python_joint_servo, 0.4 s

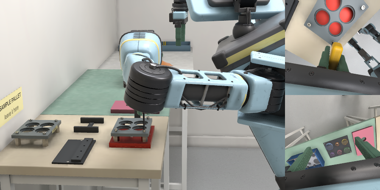R joints 25 120 28 110 126 -99 31, 376 -398 246, 0 0 -100, 0 100 0, 110. L joints 128 42 -81 121 104 -99 -157, 410 156 115, 0 -1 -100, -84 -54 0, 15. Torso joints 385. Base. Camera 127 1398 511, 22 -94 -26, -98 -22 -2
right.servo_j([0.437, 2.088, 0.481, 1.924, 2.201, -1.726, 0.549])
right.gripper.move(0.110)
left.servo_j([2.241, 0.727, -1.414, 2.105, 1.822, -1.727, -2.735])
left.gripper.move(0.015)
torso.move(0.385)
base.move(0.000, 0.000, 0.000)

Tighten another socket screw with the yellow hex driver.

right.servo_j([0.438, 2.088, 0.482, 1.924, 2.202, -1.727, 0.549])
left.servo_j([2.316, 0.729, -1.488, 2.101, 1.854, -1.682, -1.868])
left.gripper.move(0.000)
